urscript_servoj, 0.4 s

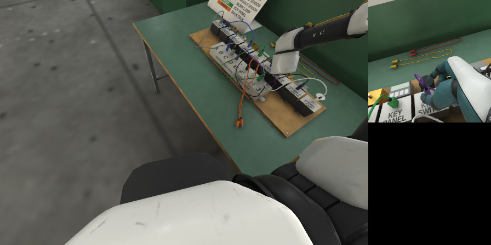R joints -38 132 89 -137 46 7, 548 -595 100, 72 -17 -67, -19 -98 5, 15, tips 14 25 124, 15 68 125, 6 43 74, -9 40 63, -21 39 59. Torso joints 214. Base. Head -12 57. Camera 134 -20 523, 38 -11 -92, -21 -98 3
servoj([-0.6673, 2.3060, 1.5469, -2.3984, 0.7987, 0.1159])
rq_move(214)
set_thumb([0.014, 0.025, 0.124])
set_index([0.015, 0.068, 0.125])
set_middle([0.006, 0.043, 0.074])
set_ring([-0.009, 0.040, 0.063])
set_little([-0.021, 0.039, 0.059])
set_torso([0.214])
set_base([0.000, 0.000, 0.0000])
set_head([-0.2154, 1.0018])

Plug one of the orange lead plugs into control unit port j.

servoj([-0.5652, 2.2371, 1.6146, -2.4139, 0.8522, 0.0381])
rq_move(222)
set_thumb([0.015, 0.028, 0.125])
set_index([0.016, 0.066, 0.125])
set_middle([0.006, 0.044, 0.074])
set_ring([-0.010, 0.040, 0.065])
set_little([-0.021, 0.039, 0.060])
set_base([0.000, 0.000, 0.0003])
